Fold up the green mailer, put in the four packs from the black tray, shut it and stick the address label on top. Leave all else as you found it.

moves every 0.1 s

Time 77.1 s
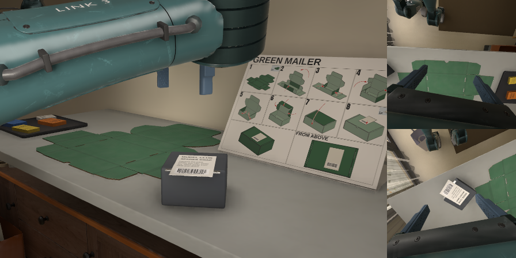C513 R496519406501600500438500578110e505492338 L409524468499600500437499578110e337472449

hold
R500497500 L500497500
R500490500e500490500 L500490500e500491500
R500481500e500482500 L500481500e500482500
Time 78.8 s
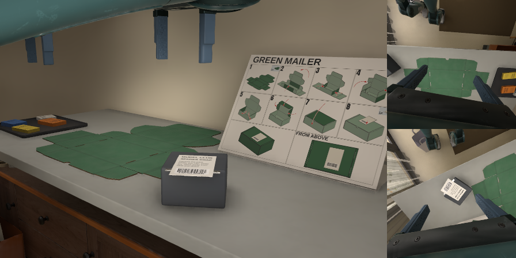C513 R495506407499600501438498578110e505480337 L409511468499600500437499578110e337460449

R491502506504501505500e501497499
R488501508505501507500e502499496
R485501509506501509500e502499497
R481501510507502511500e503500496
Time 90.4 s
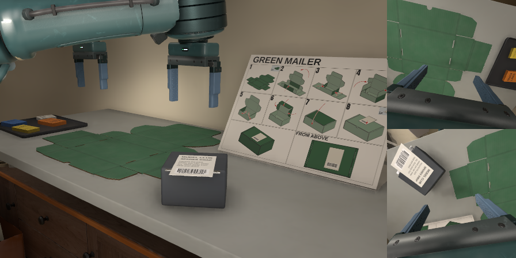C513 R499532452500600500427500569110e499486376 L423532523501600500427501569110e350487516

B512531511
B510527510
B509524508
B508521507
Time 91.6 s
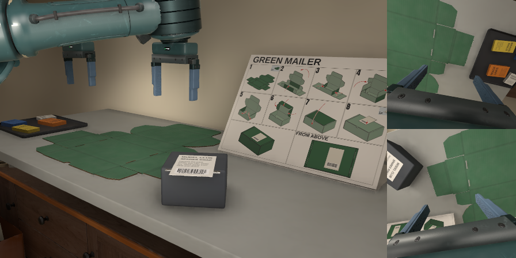C513 R489532472500600500425500566110e491486398 L411532541501600500425500566110e336487532

R502507503500500500485 L502507503500500500485
R505514506500500500471 L504514506500500500471
R507517507 L505518508
R507516507500500500470 L506517508500500500471
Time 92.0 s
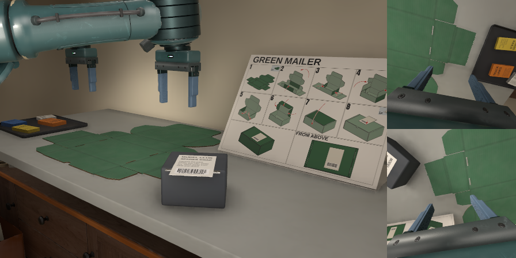C513 R491537474500600500425500566082e491489400 L412537543500600500425500566081e337489532

R506517507 L506516507
R506517507500500500473 L505516507500500500474
R506517507 L505517508
R506516507501500500477 L505517508500500500477
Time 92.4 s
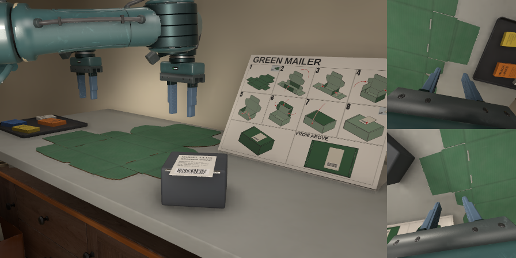C513 R494544477500600499425500566047e490492403 L415544546500600499425501566047e340493532

R506516507 L505517507
R506517507500500500479 L505516508501500500479
R506517507 L505517508
R506517507500500500480 L505517508500500500481
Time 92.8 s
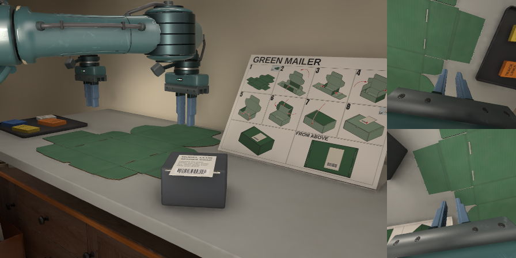C513 R496551480500600499425500566017e489495406 L417551549500600500425500566017e343496532

R506516507 L505516507
R506516507501500499487 L505516507500500500488
R505513505 L504513506
R503508504500500500500 L503509504
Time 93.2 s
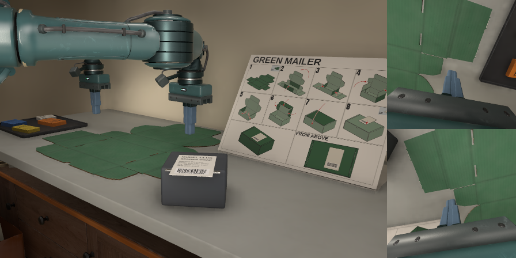C513 R499557483500600500425500566000e488499408 L419557552500600500425500566000e346499531

R502504502
L501501501
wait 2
R500500500
hold
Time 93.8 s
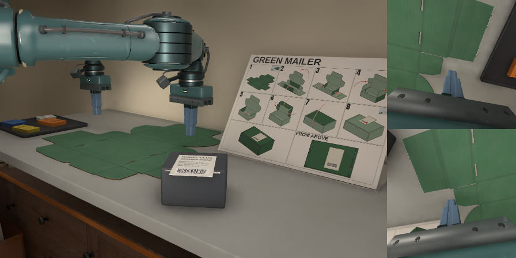C513 R499558483500600500425500566000e488499409 L419558552500600500425500566000e347500531

R501504501e500499501 L501504500e501498499
R507524503e497507506 L509525501e511508497
R513543506 L516545502500501500500e520519493
R511539505 L513542501
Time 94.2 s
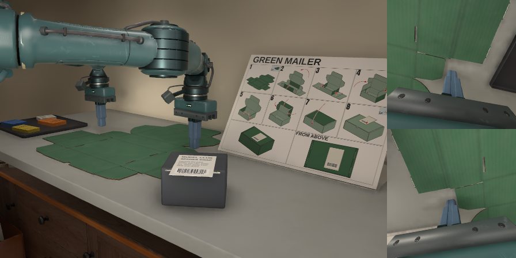C513 R503570484500600499425500566000e486503412 L423570553500600499425500567000e351503530

R505522502 L505523501
R500511500 L500512500
R499509500 L499510499
R500507500
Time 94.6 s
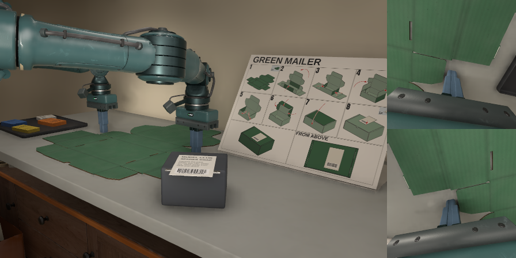C513 R503573484500600500425500566000e485506413 L424573553501600500425500567000e354506529

L499510499
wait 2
R495503504 L504505495
R492501507 L508501491
R490500508 L510500490
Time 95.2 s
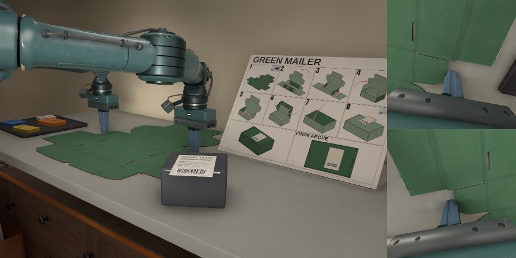C513 R502573486501600499425501566000e485506414 L425573552499600500425499567000e354506529

hold
R495498503 L505498496
R495496504 L505496496
R495493504 L505493495
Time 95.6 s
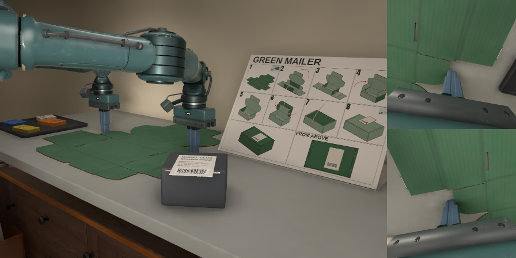C513 R502573486501600499425502566000e485505414 L425573552499600501425499566000e355506528

R494490504 L505489494
R493485506 L507485493
R491481508 L509481492
R487478510 L512479489
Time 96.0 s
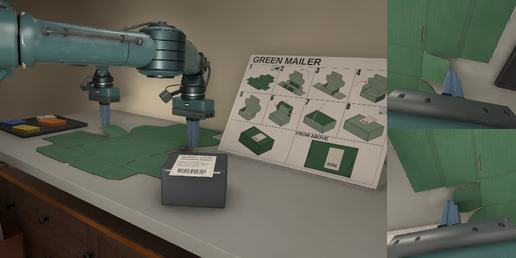C513 R501566487501600499425502566000e485503415 L426566550499600501425498566000e355504529

R484479513 L515478486
R481483515 L518482484
R481488515 L518488483
R483497514 L516497485e510497496
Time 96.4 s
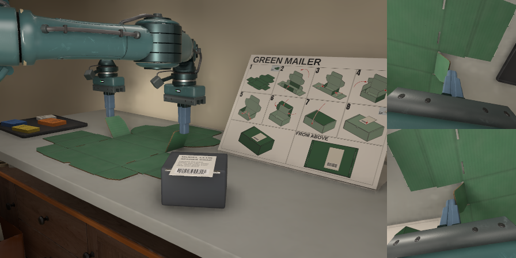C513 R494559492500600499425501566000e483500418 L432558545500600501425499566000e359500528

R487503512 L514504487e509500496
R486503512 L516505486e514500495
R483502514e492499511 L519504483
R480504518 L524510478
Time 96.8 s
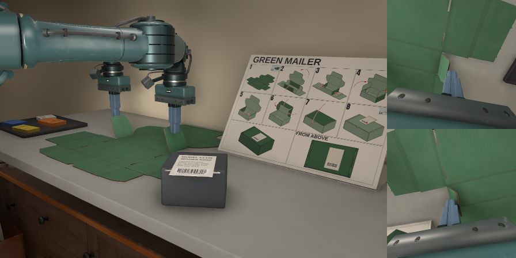C513 R487560498500600500425500566000e480500423 L438558540500600500425500566000e364499526

R479509520 L525519476
R479516517 L521517481
R481518515 L517517484
R487519511 L513519489
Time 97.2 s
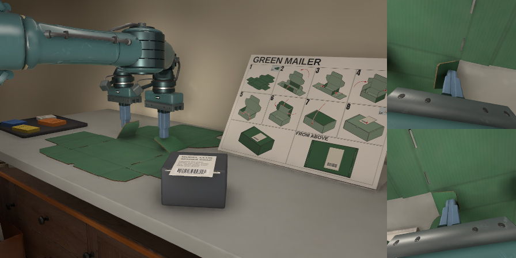C513 R480566505500600500425500566000e475503430 L447566532500600500425500567000e372503521

R492515507 L508516493
R498495502 L502496498
R503474497 L497474503
R511459491 L490458509
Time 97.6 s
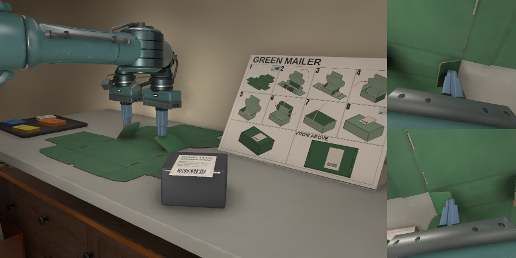C513 R479562505500600500425500566000e474502431 L447562532500600500425500567000e373502520

R514457484e516476483 L482456511
R501472471e522481470 L471471496
R483489458 L462488476
R476502448 L454501468
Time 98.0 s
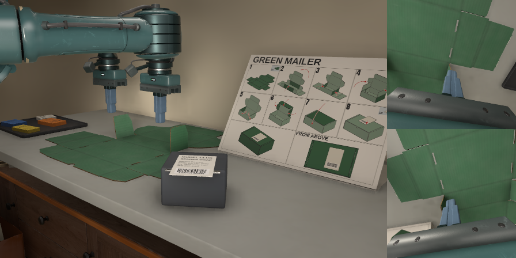C513 R477552491500600500424500566000e483495419 L434552528500600501425500567000e361496527

R479506443 L447506471e449502517
R484512438 L441513475e446503513
R488516436 L439516478e445503508
R490519435 L438518480
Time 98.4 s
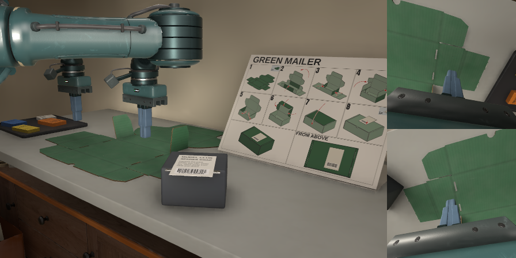C513 R471557466500600501425500566000e492497397 L409557518501600501425500567000e338497533

R491519435e508505444 L438518481
R492525443e504505450 L444525484
R494534456 L457535488
R496534473 L474534492
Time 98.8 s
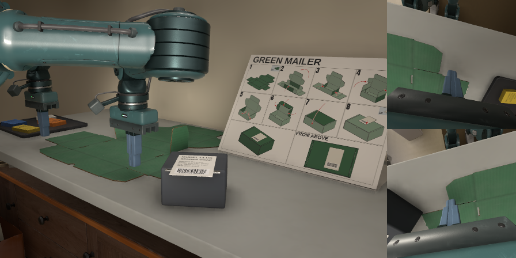C513 R467569444500600500425500566000e494501376 L388569512501600500425501567000e317501532

R498523489 L489523497
R499513498 L497514499500500501500
R500509500 L500509500
R500506500 L501506500
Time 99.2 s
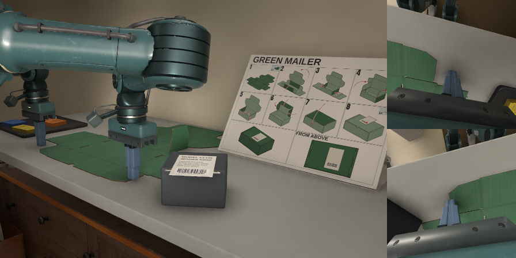C513 R467573443500600500425500566000e493503375 L387574512500600500425500567000e316504531

hold
hold
R506497495 L507495493
R511491491 L513490486500499500500
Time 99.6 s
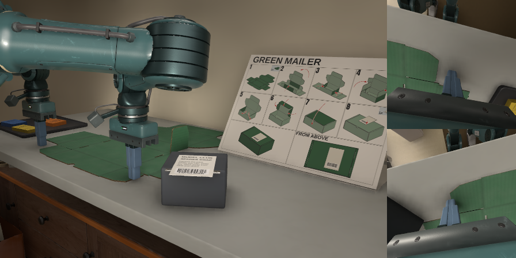C513 R468572442500600500425500566000e493503374 L389572510500600500425500567000e317504531

R509494492 L511494488
R503504496 L504505495
R500510500 L500511500
R500511501 L500511500e501501500
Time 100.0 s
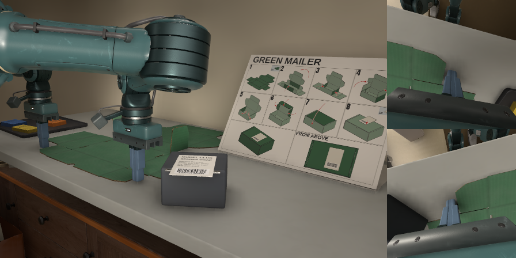C513 R470574440500600500425500566000e493503371 L391574508500600500425500566000e321505532

L500507500
hold
hold
R497502504 L505503496
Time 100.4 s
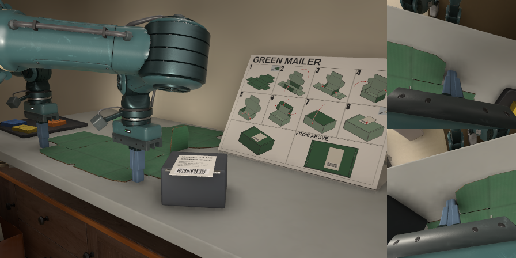C513 R470574440500600500425500566000e493503371 L391574508500600501425499566000e321505532

R494500507 L509500493
R493500507 L510500493
R496500504 L506499496
R496498504501499501500 L506498496499501498500
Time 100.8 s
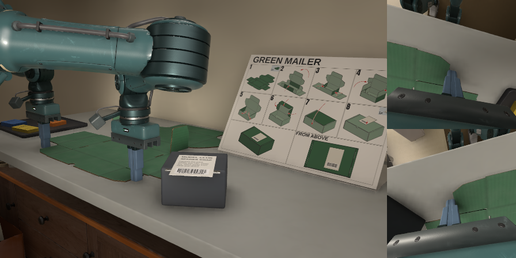C513 R469574442501600499425502566000e493503373 L392574506498600501425498566000e324505532

R496496504 L505496496
R495493504 L505492496
R494490504 L505489496
R492486505 L507485495
